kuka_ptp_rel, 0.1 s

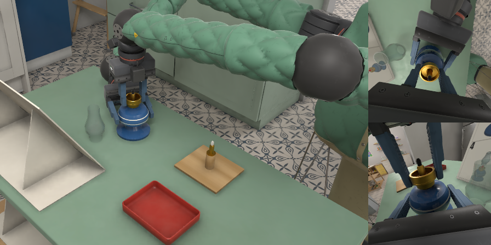R joints 107 81 -122 112 -3 44 -101, 674 -363 56, 23 96 -18, 97 -24 0, 88. L joints 113 -10 -105 78 117 -77 163, 672 -370 109, 0 0 -100, -99 14 1, 44. Torso joints 449. Camera 1161 485 761, -50 -63 -59, -81 58 6

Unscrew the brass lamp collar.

R: GRIP(74.0)
L: GRIP(54.0)
